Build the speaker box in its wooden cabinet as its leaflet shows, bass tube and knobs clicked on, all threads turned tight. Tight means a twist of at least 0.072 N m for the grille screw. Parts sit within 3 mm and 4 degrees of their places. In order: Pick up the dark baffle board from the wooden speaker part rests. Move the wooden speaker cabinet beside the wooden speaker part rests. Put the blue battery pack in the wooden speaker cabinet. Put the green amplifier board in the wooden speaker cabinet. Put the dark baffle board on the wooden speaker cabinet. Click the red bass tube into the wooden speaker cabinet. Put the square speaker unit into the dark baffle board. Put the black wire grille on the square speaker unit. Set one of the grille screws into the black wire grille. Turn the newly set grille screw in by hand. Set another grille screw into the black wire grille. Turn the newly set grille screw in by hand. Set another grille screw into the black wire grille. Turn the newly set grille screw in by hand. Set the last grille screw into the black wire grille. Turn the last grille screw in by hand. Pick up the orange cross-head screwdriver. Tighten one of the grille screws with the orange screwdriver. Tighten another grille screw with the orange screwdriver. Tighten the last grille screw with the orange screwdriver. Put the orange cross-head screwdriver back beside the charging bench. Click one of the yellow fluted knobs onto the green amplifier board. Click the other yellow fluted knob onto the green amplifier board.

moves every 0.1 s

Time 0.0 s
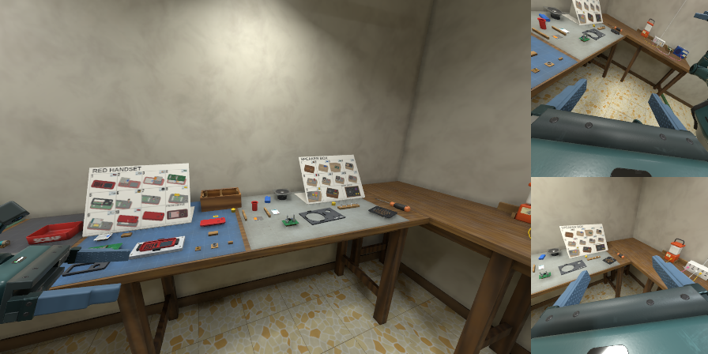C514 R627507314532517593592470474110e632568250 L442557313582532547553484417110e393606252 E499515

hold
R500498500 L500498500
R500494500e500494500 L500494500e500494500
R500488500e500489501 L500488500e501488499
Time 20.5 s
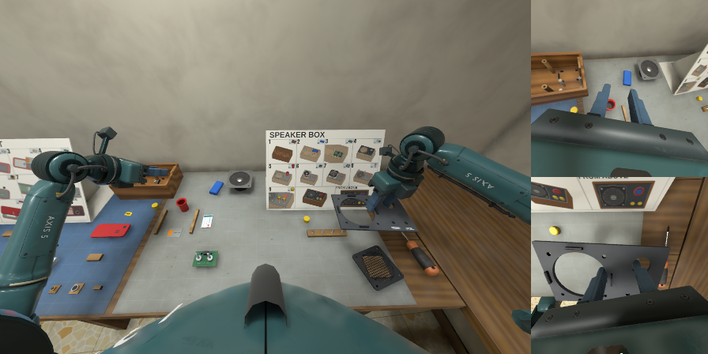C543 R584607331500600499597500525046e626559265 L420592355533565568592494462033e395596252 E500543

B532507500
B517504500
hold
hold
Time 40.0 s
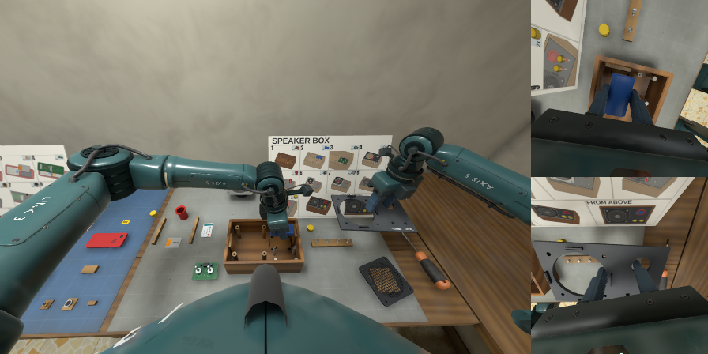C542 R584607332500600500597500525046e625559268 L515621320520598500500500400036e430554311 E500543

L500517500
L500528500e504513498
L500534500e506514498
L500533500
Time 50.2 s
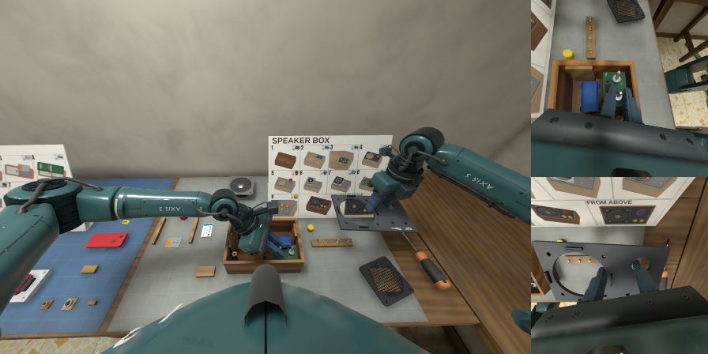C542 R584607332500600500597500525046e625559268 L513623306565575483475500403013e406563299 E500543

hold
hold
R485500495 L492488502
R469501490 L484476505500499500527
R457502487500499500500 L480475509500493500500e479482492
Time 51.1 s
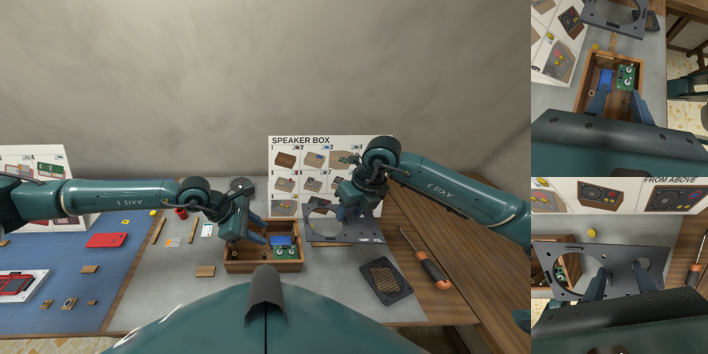C542 R557608323500600500597500526046e617566278 L500610313567574501500500400040e392554292 E500543

R450504485e475508524 L464485520499481499500
R450505485e474503525 L463485522500481500500
R451505485e472505524 L462485523500481500500
R452507485500499501500e469502525 L462486522500481499500
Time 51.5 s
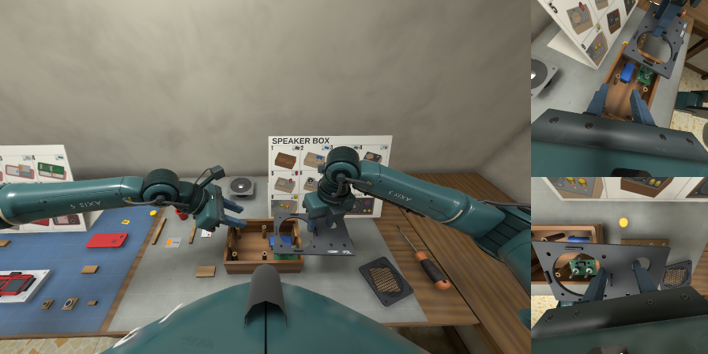C542 R536611317500600500597500526046e605570289 L484604323565573519528500404040e381549280 E500543

R454508486e468503522 L461486523500481499500
R462510489e470506516 L460486523500481500500
R473511491 L459487523501481500500
R486508495500499500500 L460487522501481500500
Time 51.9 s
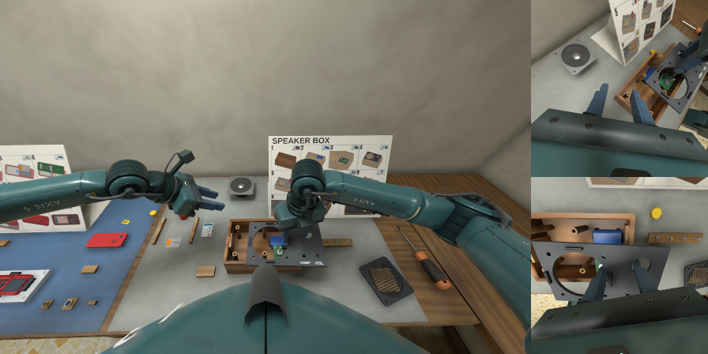C542 R519615312500600500596500527046e593572296 L467598332558573537554500416040e374546269 E500543

L460487522500481500500
R500500500 L460488522500481500500
L460489522501481499500
L461490521501481500500
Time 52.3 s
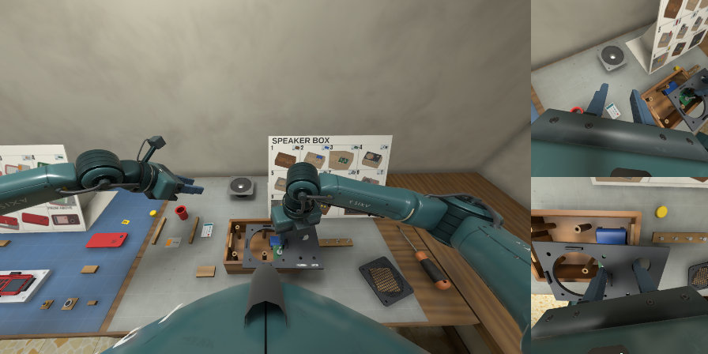C542 R518615312500600500596500528046e592572296 L449593342546572552575500434040e370544261 E500543

L462492520500481500500
L464493519500481500500
L466495517501481500500
L472498514501481500500
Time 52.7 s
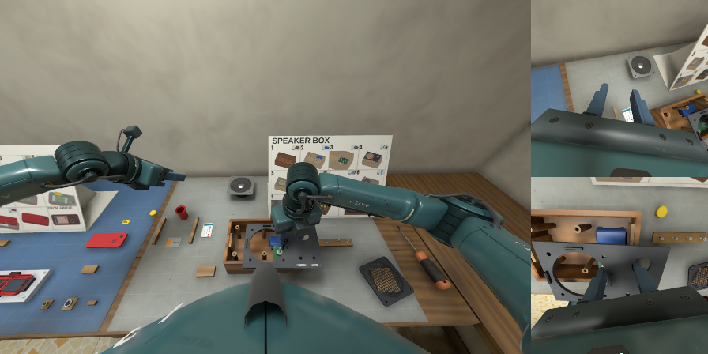C542 R518615312500600500596500528046e592572296 L434590350530571564591500458040e369543258 E500543

L478502510500482500500
L488502506500488500500
hold
hold
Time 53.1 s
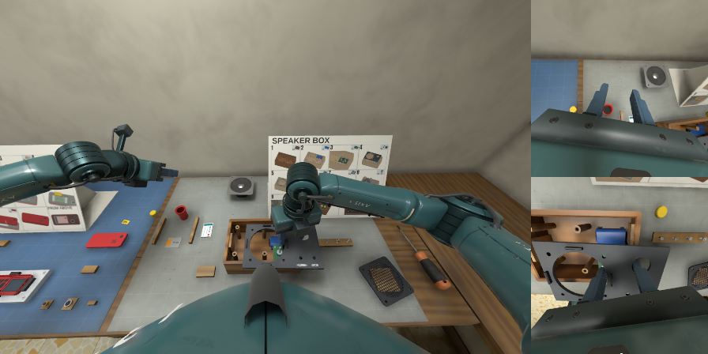C542 R518615312500600500596500528046e592572296 L428590353518571568597499475040e369543258 E500543

hold
hold
hold
L501501499
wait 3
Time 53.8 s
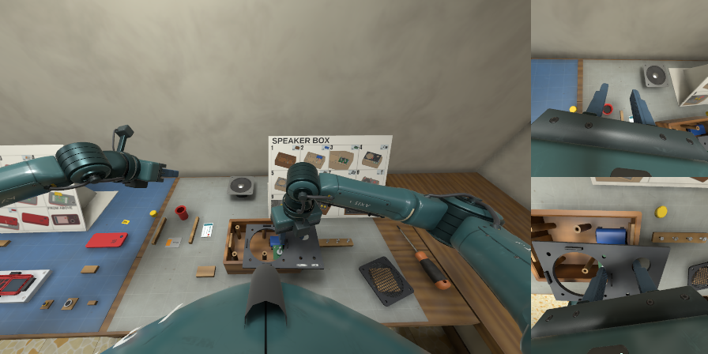C542 R518615312500600500596500528046e592572296 L428590353518571568597500475040e370544259 E500543

R486501509
R473502518500499500500
R469502521500498500500
R474501518
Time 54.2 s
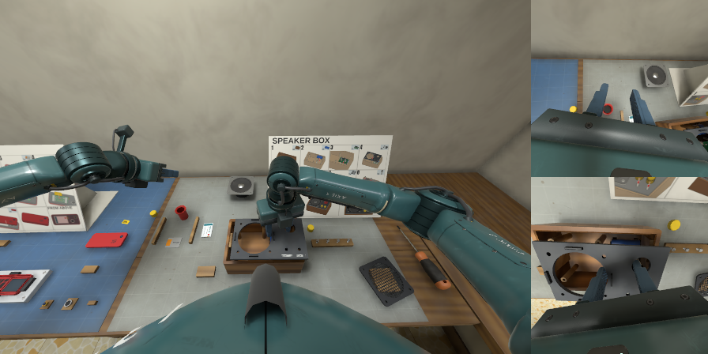C542 R508616318500600500596500529046e583572300 L428590353518571568597500475040e370543258 E500543

R485501511501499501500
R495503504
R500508500
R500513499
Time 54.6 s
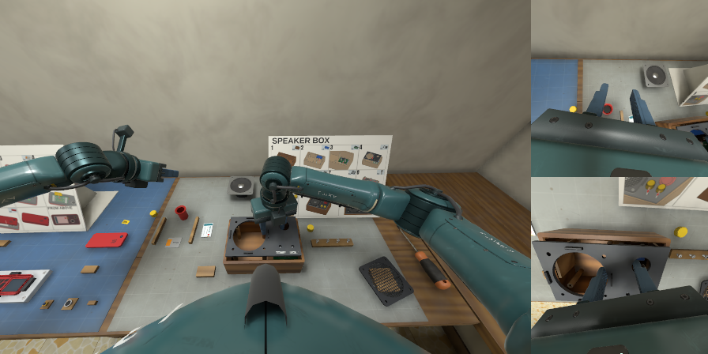C542 R506619320500600500595500530046e579573301 L428590353518571568597500475040e369544259 E500543

R500516500
R500514500
R501509500
hold
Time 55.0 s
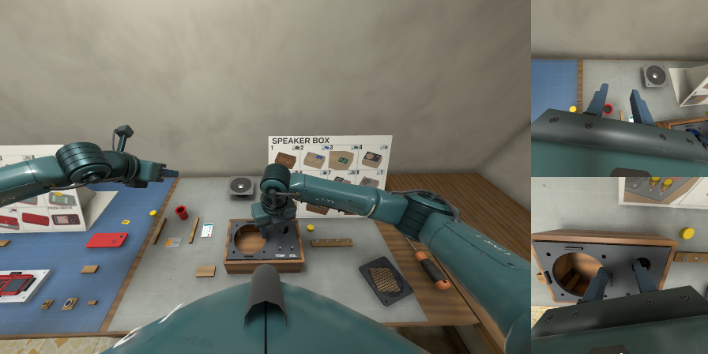C542 R506623320499600500595500530046e579575300 L428590353518571568597500475040e369544259 E500543

hold
hold
R500503500500500499512
hold
R500501500500500500500
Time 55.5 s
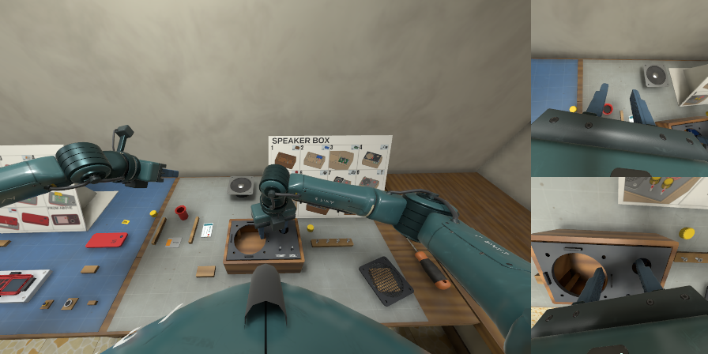C542 R506624320500600500595500530058e579575300 L428590353518571568597500475040e370544258 E500543

hold
hold
hold
R503486502503500501500 L496513495499500501514
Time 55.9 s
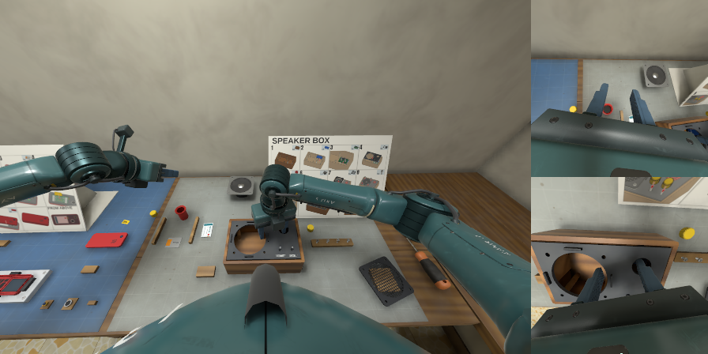C542 R506623320500600500595500530058e579575300 L428591353518571568597500475040e370543258 E500543

R510473506506500502500 L493528489498500501500
R524469512510501503500 L492539485497500501500e498503493
R538473518513501504500 L492543484497500501500e499503495
R545476521514501504500 L491545485497500501500
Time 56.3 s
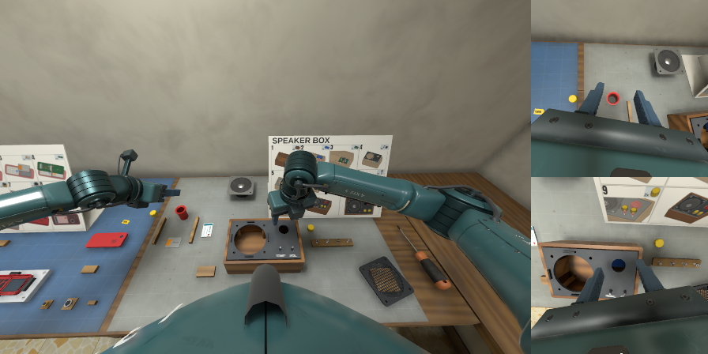C542 R518610326495598517596500529058e591569298 L425607347517574565597500475054e369545256 E500543

R547477521513500504500 L492545487497500501500
R546478521513500504500 L494538492
R547479522512501504500 L497529496498500500500
R548480522512501504500 L499516498
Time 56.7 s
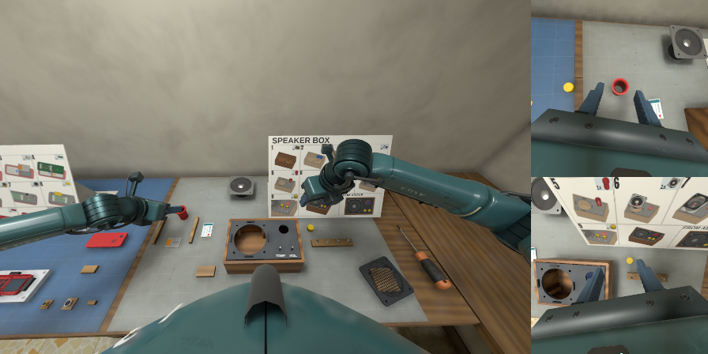C542 R538601335489593535596501528058e610563287 L422622344517576562597500474054e369548256 E500543

R549481521513501504500
R549482521513501503500
R549482521513501503500
R549483522514501504500
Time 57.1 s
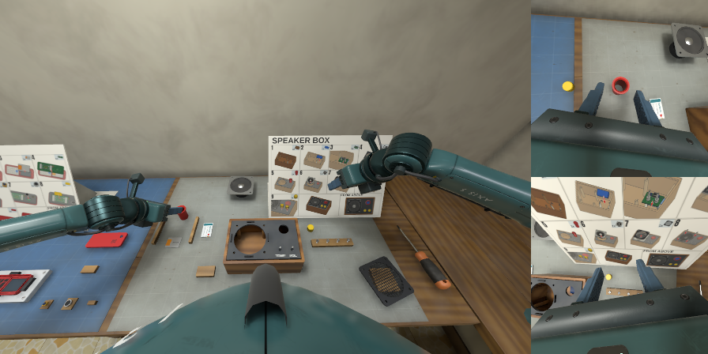C542 R559593344485584552596500527058e625557270 L422623344517576562597500474054e369549257 E500543

R547485522515501504500
R540491519514501504500
R531496514513500504500
R517499508508500502500
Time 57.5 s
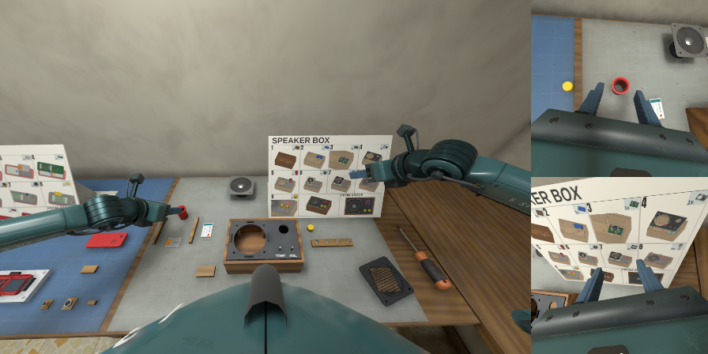C542 R575590351481572567596500527058e632551255 L422622344517576562597500474054e369549257 E500543

hold
hold
hold
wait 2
R500500500 L504509506
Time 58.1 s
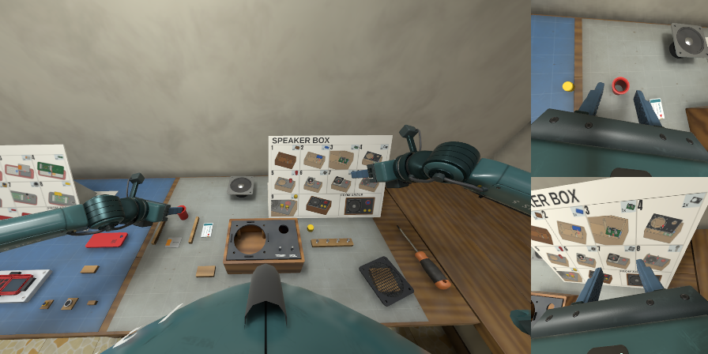C542 R575590352481571568596500527058e632551254 L422622344516576562597500475054e369549257 E500543

L507517512499499501500
L507520515
L505518514500500500500
L503511509
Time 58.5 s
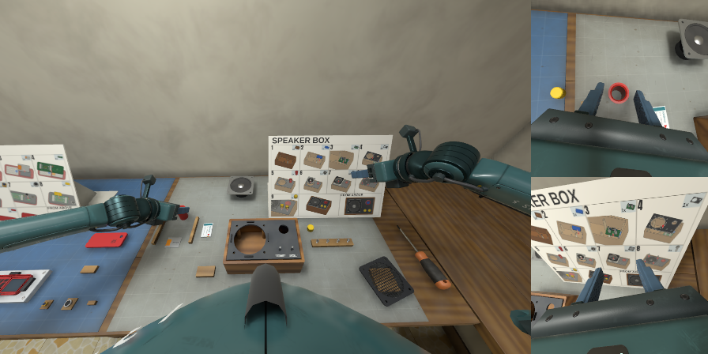C542 R575590352481571568596500527058e632551254 L425630349516577562597500475054e373553264 E500543

hold
L500500500
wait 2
L499499500
L499498499
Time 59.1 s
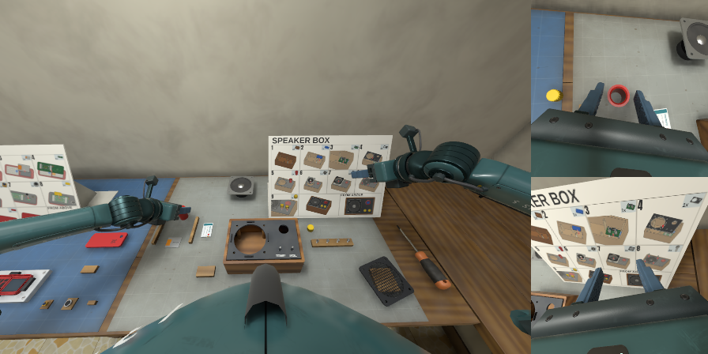C542 R575590352481571568596500527058e632551254 L425631350516577562597500475054e373554265 E500543

hold
hold
L500500500500500500460
L500500500500500500460
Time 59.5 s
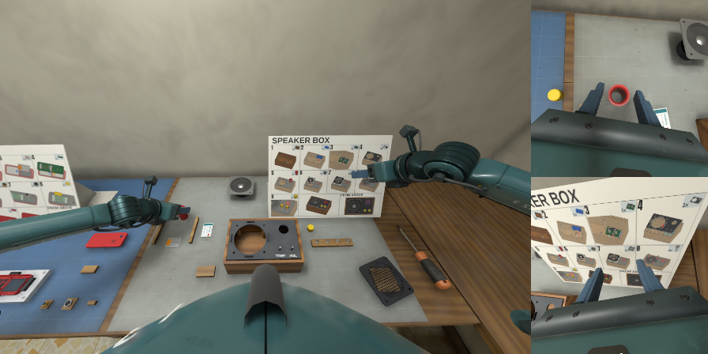C542 R575590352481571568596500527058e632551254 L425630350516577562597500475049e373554264 E500543

L500500500500500500460
L500500500500500500461
L500500500
hold
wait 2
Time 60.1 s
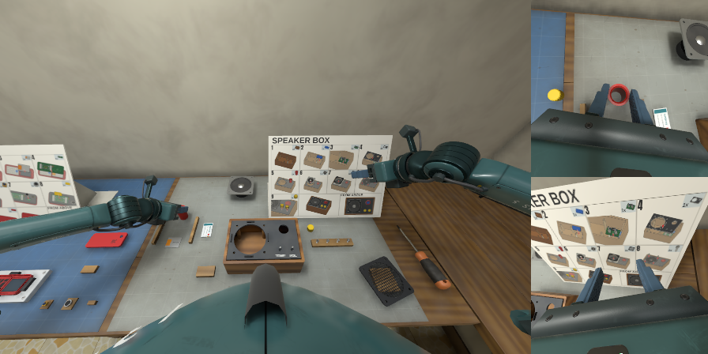C542 R575590352481571568596500527058e632551254 L425630350516577562597500475036e373554264 E500543

L503485499500503500500
L508471498500507500500
L518467494500512500500e496483496
L528471491500516500500
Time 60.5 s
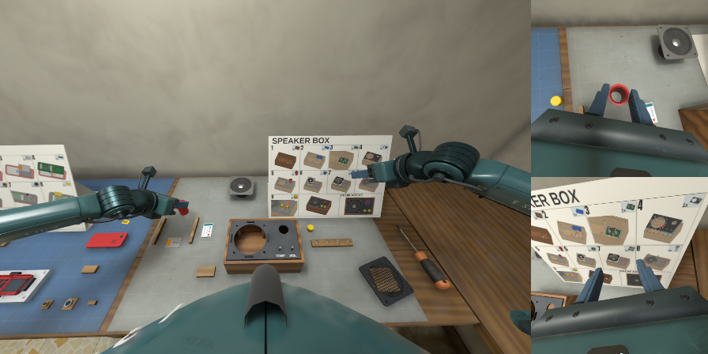C542 R575590352481571568596500527058e632551254 L430620348524577560593501463036e372550263 E500543

L537474489500518500500
L541477487500519500500
L544478486500519499500
L546480486500519499500
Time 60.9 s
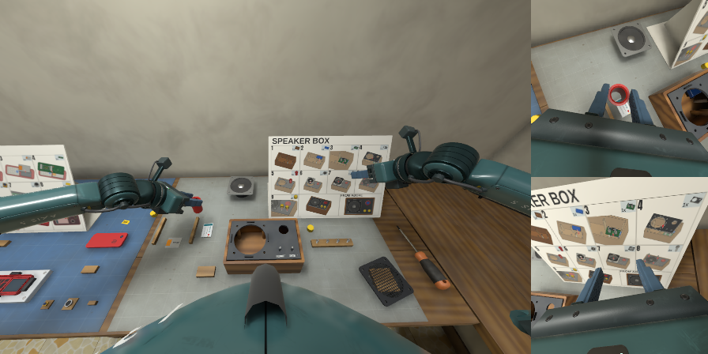C542 R575591352481571568596500527058e632551254 L448610342539577551579500439036e372547265 E500543

L546483485500519500500e508494519
L546484485500519500500
L546485484500519500500
L547487484500518500500
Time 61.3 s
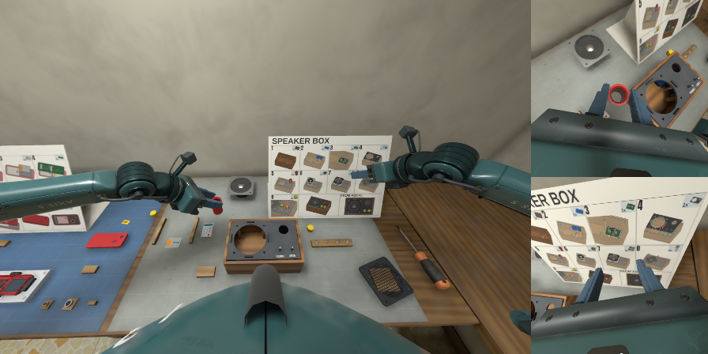C542 R575591352481571568596500527058e632551254 L468603335551577538559501419036e376545274 E500543

L546489484500518499500
L545490484500519499500e520496528
L544493484500519500500
L543495485500519500500
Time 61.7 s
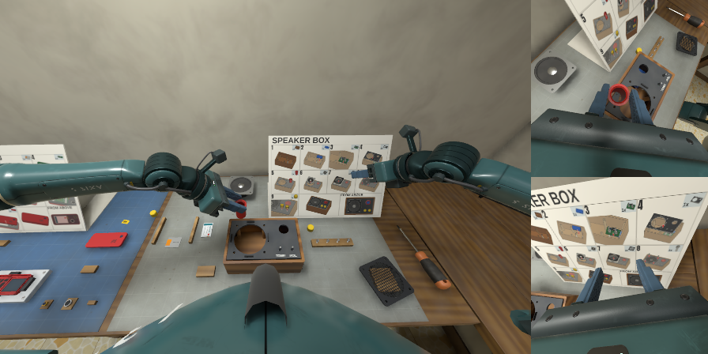C542 R575590352481571568596500527058e632551254 L487599328560577523535501406036e384543286 E500543

L539499486500518500500
L535503487500518499500
L528510489500517499500
L520514491500515500500
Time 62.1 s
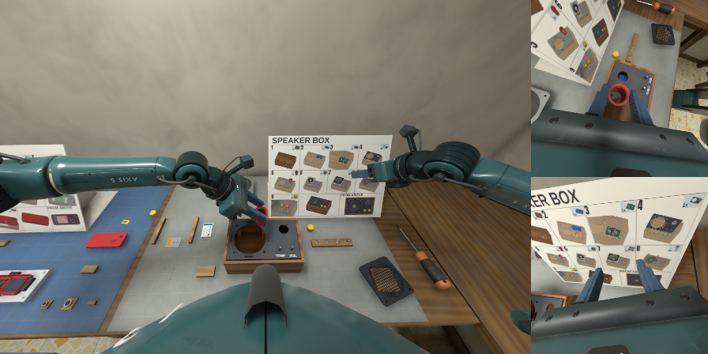C542 R575590352481571568596500527058e632551254 L501602323564577506509500400036e394546295 E500543

L510511495500509500500
hold
L500500500
hold
hold
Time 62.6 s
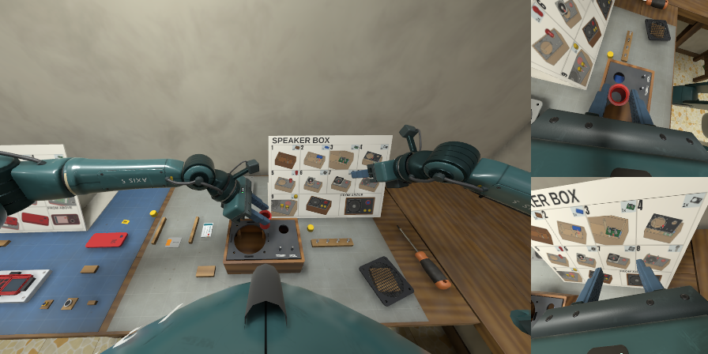C542 R575590352481571568596500527058e632551254 L502604322564577503504500400036e397548297 E500543

hold
hold
L499500501
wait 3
L516505500e514500510
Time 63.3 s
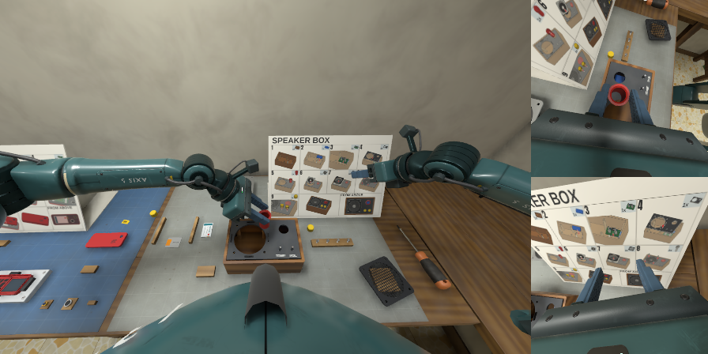C542 R575590352481571568596500527058e632551254 L502604322564577503504500400036e397548297 E500543

L531510500e526502518
L536511500
L530509500
L517505500500500500500
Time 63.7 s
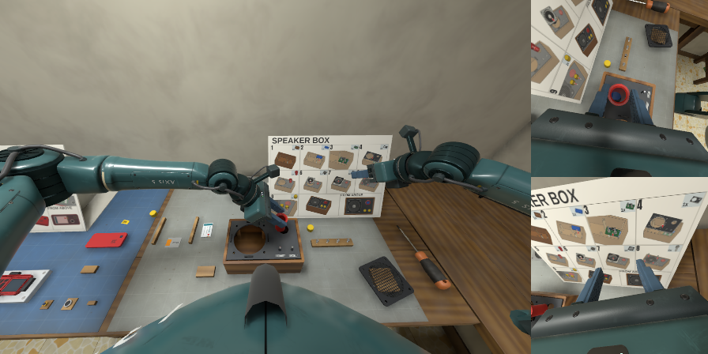C542 R575590352481571568596500527058e632551254 L515608322564577503504500400036e408550304 E500543

hold
L500500500
hold
hold
L500502501
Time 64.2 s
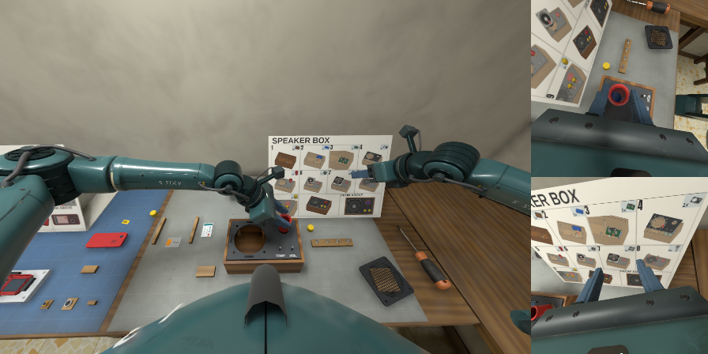C542 R575590352481571568596500527058e632551254 L517608322564577503504500400036e410550305 E500543

L499504501
L499504500
L500506500
L500517500
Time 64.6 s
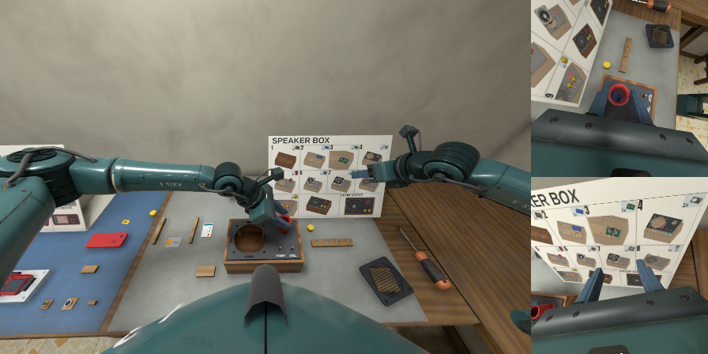C542 R575590352481571568596500527058e632551254 L517610322564577503504500400036e410551304 E500543

L500528500
L500529500
L500522500
L500511500
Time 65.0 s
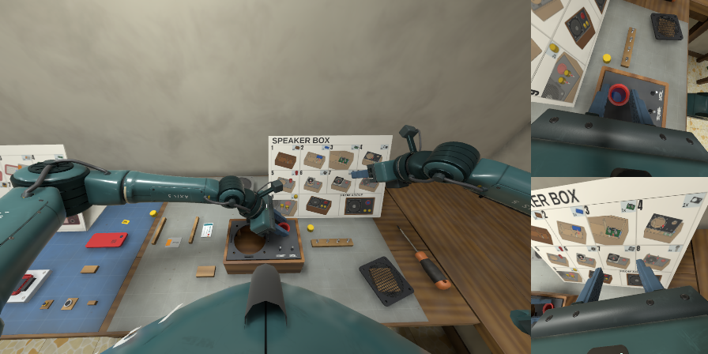C542 R575590352481571568596500527058e632551254 L517620322565576503504500400036e411557304 E500543

hold
L499505500
hold
L499505500499500501510
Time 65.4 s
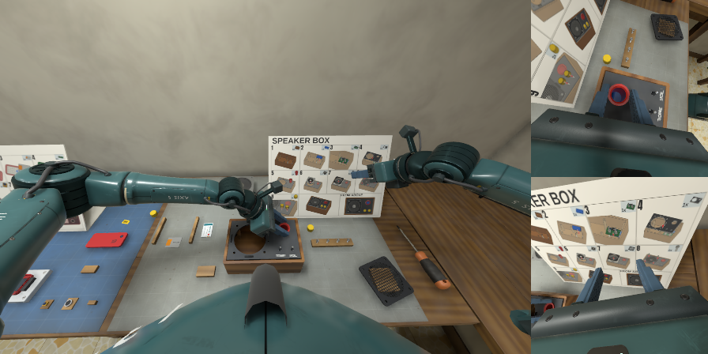C542 R575590352481571568596500527058e632551255 L517621323565576503504501400036e411557304 E500543

L499505500499500501507
hold
hold
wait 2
L499502500
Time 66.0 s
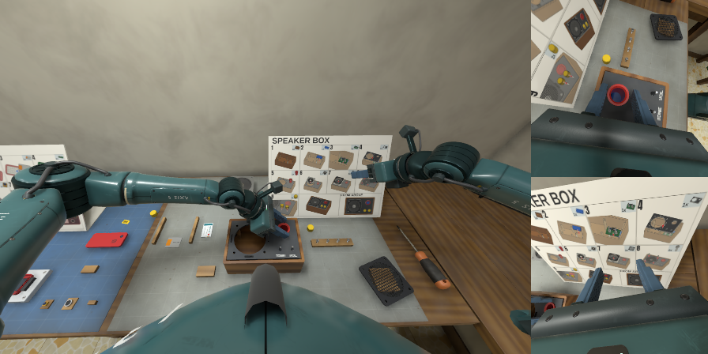C542 R575590352481571568596500527058e632551255 L517621323565576503503500400043e411557304 E500543

L499499500
L500498500
hold
hold
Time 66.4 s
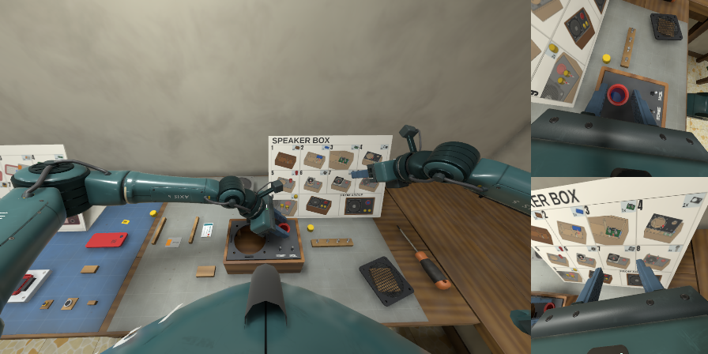C542 R575590352481571568596500527058e632551254 L517620322564577502504500400043e411557304 E500543

hold
L500500500500500500483
hold
hold
hold
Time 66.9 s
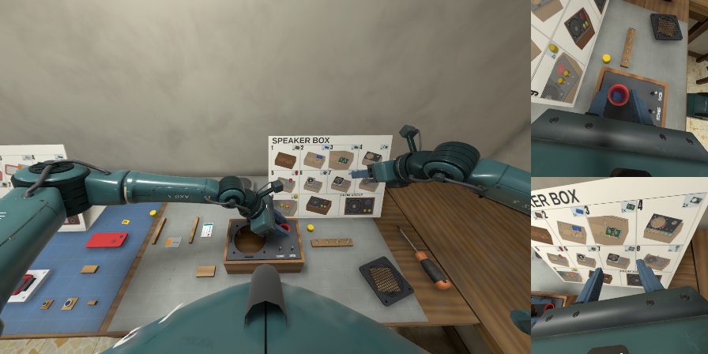C542 R575590352481571568596500527058e632551254 L517620322564577502504500400036e411557304 E500543

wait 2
L500502500
L500507500
L499511500
L499516500
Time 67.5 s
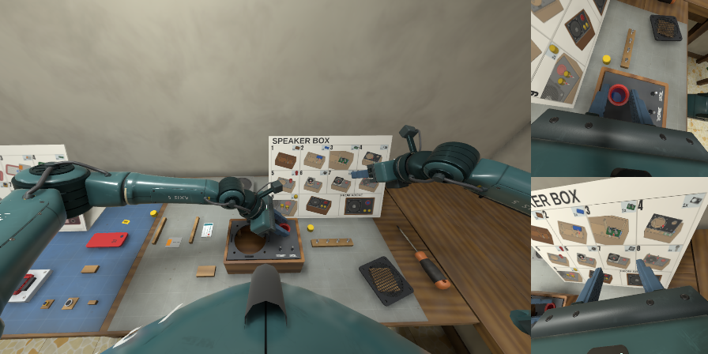C542 R575590352481571568596500527058e632551255 L517621323566575503504501400036e411558304 E500543

L499518500
hold
hold
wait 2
L499512500e506499503
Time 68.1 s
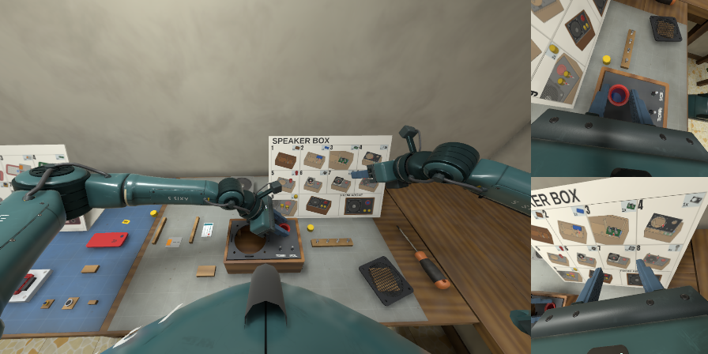C542 R575590352481571568596500527058e632551255 L517621323566575503504501400036e411558304 E500543

L499507499
L499501499
L499497499
L500496500
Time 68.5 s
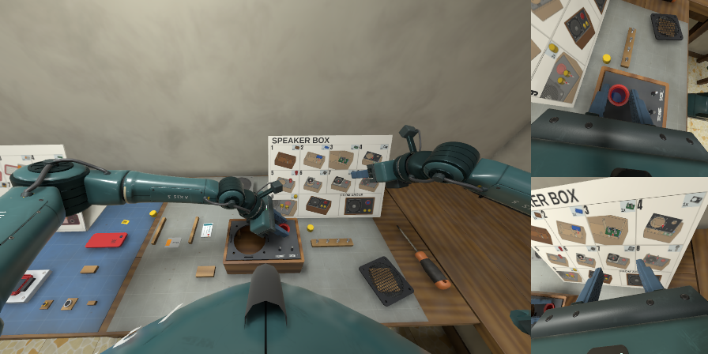C542 R575590352481571568596500527058e632551254 L517620322564576503504500400036e411556304 E500543

R500499500501500500500 L500497500
hold
hold
L500505500
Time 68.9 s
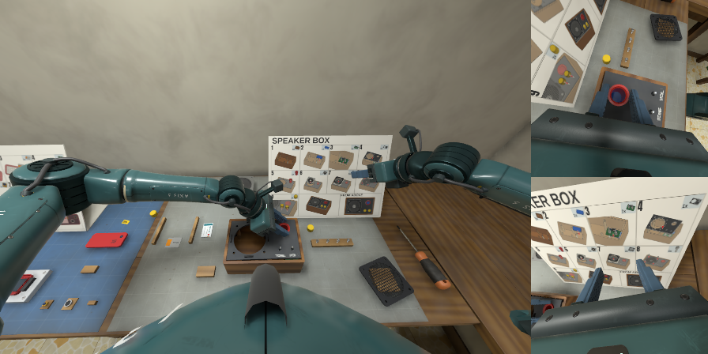C542 R575590352481571568596500527058e632551254 L517620322564577502504500400036e411556304 E500543

L500510500
L500509499
R500501500 L499507499
L499505499
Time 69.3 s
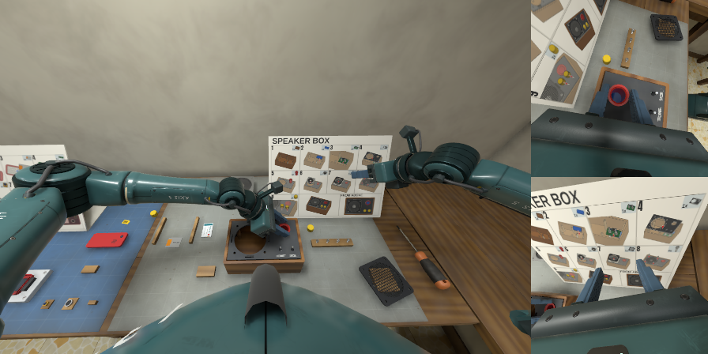C542 R575590352481571568596500527058e632551254 L517621323565576503504501400036e411557304 E500543

L499502499499500502514
hold
L499501499
hold
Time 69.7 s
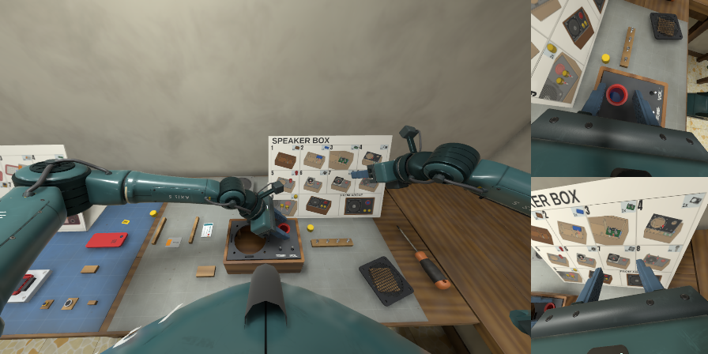C542 R575590352481571568596500527058e632551254 L517620322564577502503500400050e412556304 E500543

hold
hold
L496491502500497501500
L492482504500493503540
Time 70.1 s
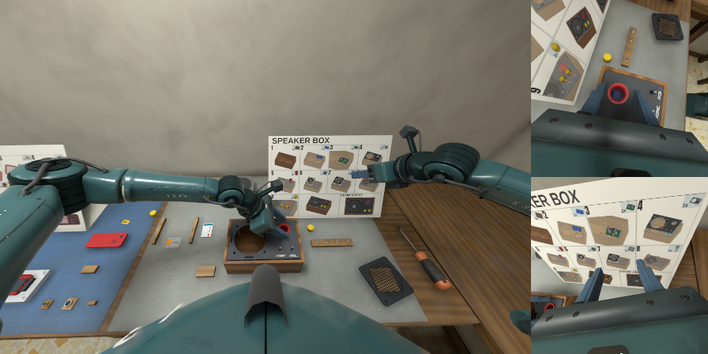C542 R575590352481571568596500527058e632551254 L516618323563577504507500400050e411556304 E500543

L489479509499489505540
L487484514498485507540
L486486518498483508540
L485487520498483508540
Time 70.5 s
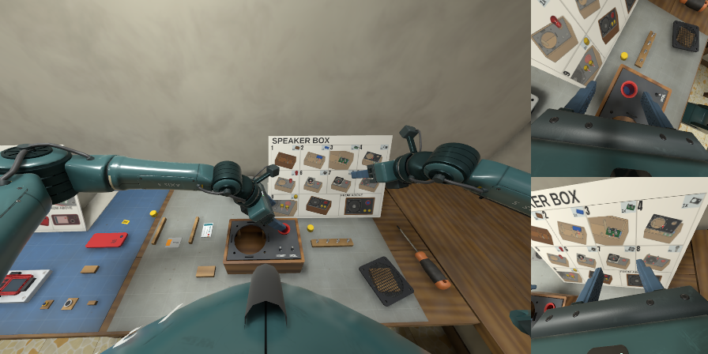C542 R575590352481571568596500527058e632551254 L510611329553584516528500404084e409549304 E500543

L483487521497483508500
L482488522497483508500
L482489523496483508500
L482489523496484507500e506483504
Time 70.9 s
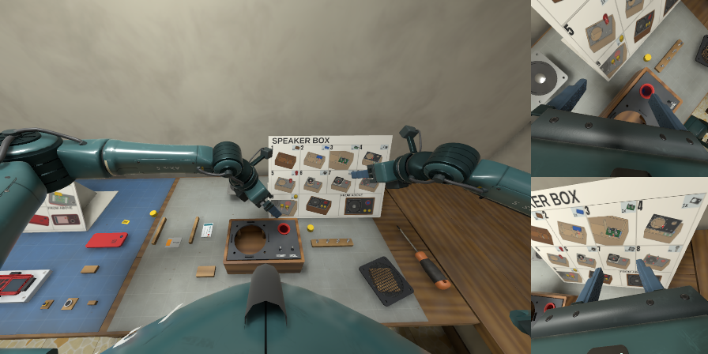C542 R575590352481571568596500527058e632551254 L503606339538590522552500414110e410543305 E500543

Re500497501 L481490523495484507500e506485504
L481491523495483507500
L482493523495483506500
L481495523494483506500
